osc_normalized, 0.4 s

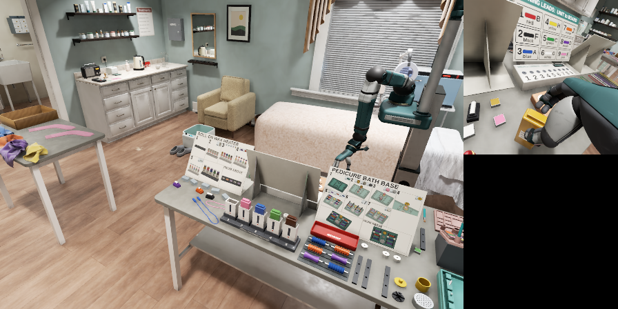R 250 441 119, -22 29 -93, 80 60 0, 41, tips 15 19 124, 22 75 125, 4 75 125. Base. Camera 114 1971 958, 45 -76 -46, -86 -51 1

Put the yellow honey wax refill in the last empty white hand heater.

[0.024, -0.033, 0.169, -0.013, -0.005, -0.001, 0.04, 0.000, 0.000, 0.000, 0.000, 0.000, 0.000, 0.000, 0.000, 0.000, 0.000, 0.000, 0.000]
